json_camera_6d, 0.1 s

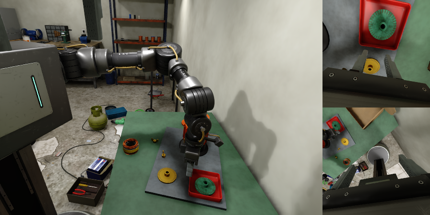R -120 -86 199, -4 89 45, -39 40 -83, 110. L 111 232 661, -3 89 45, -28 43 -86, 44. Base. Camera 1372, 4 -89 -45
{"right": {"position": [-0.120, -0.086, 0.199], "rotation": [0.919, 0.212, -0.334, -0.393, 0.402, -0.827], "gripper": 0.110}, "left": {"position": [0.111, 0.232, 0.661], "rotation": [0.960, 0.156, -0.234, -0.279, 0.428, -0.860], "gripper": 0.044}, "base": [0.000, 0.000, 0.000]}

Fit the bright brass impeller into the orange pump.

{"right": {"position": [-0.120, -0.086, 0.199], "rotation": [0.919, 0.212, -0.334, -0.393, 0.402, -0.827], "gripper": 0.110}, "left": {"position": [0.057, 0.225, 0.677], "rotation": [0.941, 0.187, -0.283, -0.337, 0.411, -0.847], "gripper": 0.044}, "base": [0.000, 0.000, 0.000]}
